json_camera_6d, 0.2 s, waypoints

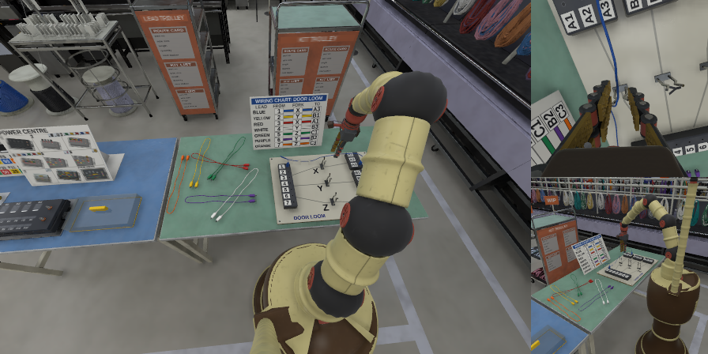R 358 -127 966, -2 53 85, -16 84 -53, 26. Base. Head -13 57. Camera 895, 0 -54 -84
{"arm": {"position": [0.358, -0.127, 0.966], "rotation": [0.987, 0.143, -0.066, -0.157, 0.836, -0.527], "gripper": 0.026}, "base": [0.000, 0.000, 0.000], "head": [-0.219, 0.999]}

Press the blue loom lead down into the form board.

{"arm": {"position": [0.361, -0.119, 0.984], "rotation": [0.987, 0.137, -0.081, -0.159, 0.834, -0.528], "gripper": 0.026}, "base": [0.000, 0.000, 0.000], "head": [-0.219, 0.999]}
